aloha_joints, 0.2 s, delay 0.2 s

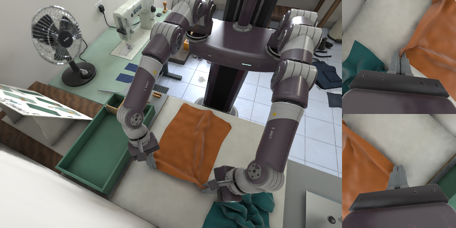R joints 3 65 19 35 -152 -48 -70, 684 -145 31, 28 34 -90, 76 -65 0, 2. L joints -2 78 4 33 -146 -56 -82, 686 66 32, 20 -47 -86, -92 -39 0, 6. Torso joints 703. Base. Camera 814 15 657, -49 -25 -84, -39 92 -4
[-0.032, 1.363, 0.065, 0.571, -2.553, -0.980, -1.432, 0.07, 0.057, 1.129, 0.339, 0.613, -2.646, -0.836, -1.215, 0.02, 0.703, 0.000, 0.000, 0.000]

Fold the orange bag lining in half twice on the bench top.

[-0.032, 1.363, 0.064, 0.570, -2.554, -0.981, -1.431, 0.00, 0.055, 1.133, 0.334, 0.609, -2.648, -0.838, -1.208, 0.00, 0.703, 0.000, 0.000, 0.000]
